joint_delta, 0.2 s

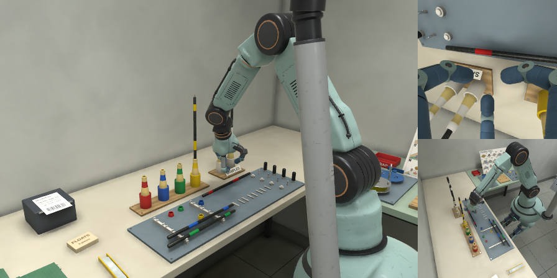R joints 6 19 113 -39 34 -31, 449 -143 83, 12 -39 -91, 56 79 -26, 37, tips 0 -27 133, 23 13 132, -23 13 132. Torso joints 161. Base. Camera -342 762 603, 67 -67 -33, -71 -71 1

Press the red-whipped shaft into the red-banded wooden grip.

R542519462650508501501t500501500i500500500m500500500 B500500500
